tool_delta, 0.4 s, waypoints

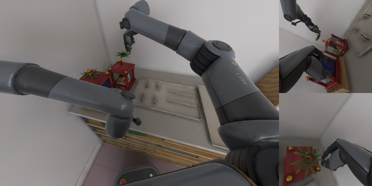R -70 244 627, -4 100 0, -47 -2 88, 0, tips 17 37 124, 24 56 125, 6 45 65, -13 42 58. L -133 376 312, -47 76 44, -7 46 -88, 17, tips 17 -23 124, 25 -69 125, 6 -44 75, -13 -40 67. Base. Camera 520, 0 72 69, 100 0 0

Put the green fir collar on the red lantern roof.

R510524528498498516500t502508498i500493498m500500500r500500500 L500500500500500500499t500499499i500500500m500500500r500501500 B500500499
